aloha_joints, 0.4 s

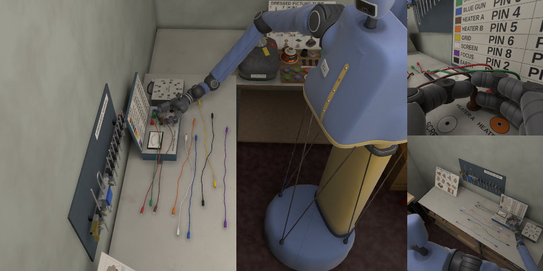R joints 10 59 -48 92 20 16 149, 798 -405 893, 87 49 -7, 48 -87 -7, 0, tips 0 -14 159, 15 4 160, -15 12 161. Torso joints 867. Base. Camera 898 1048 2503, -14 -62 -77, -97 24 -2
[0.178, 1.026, -0.840, 1.605, 0.348, 0.273, 2.596, 0.00, 0.000, -0.014, 0.159, 0.015, 0.004, 0.160, -0.015, 0.012, 0.161, 0.867, 0.000, 0.000, 0.000]

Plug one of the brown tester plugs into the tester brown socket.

[0.176, 1.011, -0.843, 1.581, 0.350, 0.288, 2.591, 0.00, 0.000, -0.004, 0.153, 0.015, -0.002, 0.156, -0.015, 0.003, 0.155, 0.866, 0.000, 0.000, 0.000]
